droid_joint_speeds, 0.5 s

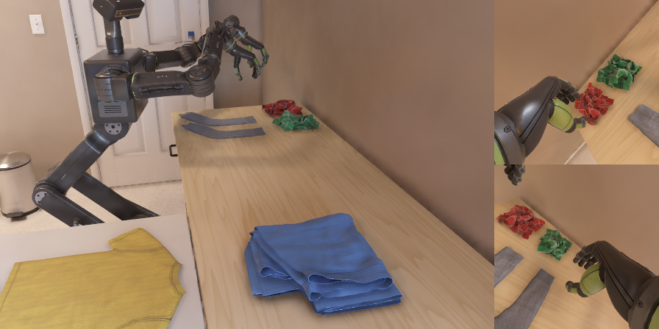R joints 92 10 -64 91 52 -96 58, 531 49 1036, 10 2 -99, 97 22 11, 43, tips 15 18 125, 21 75 125, 4 76 125, -12 75 121, -28 78 109. L joints 81 52 -47 84 68 -84 14, 593 341 1026, 8 -2 -100, -98 16 -8, 42, tips 15 -18 124, 21 -75 126, 4 -76 126, -12 -76 121, -27 -78 109. Torso joints 313. Base. Camera 448 -1697 1423, 4 91 -41, 100 -5 -2

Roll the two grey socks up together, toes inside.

[0.00, 0.00, 0.00, -0.01, 0.00, 0.01, -0.01, 0.56, 0.000, 0.000, 0.000, 0.000, 0.000, 0.000, 0.000, 0.000, 0.000, 0.000, 0.000, 0.000, 0.000, 0.000, 0.000, 0.00, -0.01, 0.00, -0.01, 0.00, 0.00, 0.00, 0.56, 0.000, 0.000, 0.000, 0.000, 0.000, 0.000, 0.000, 0.000, 0.000, 0.000, 0.000, 0.000, 0.000, 0.000, 0.000, 0.000, -0.056, 0.057, 0.274]
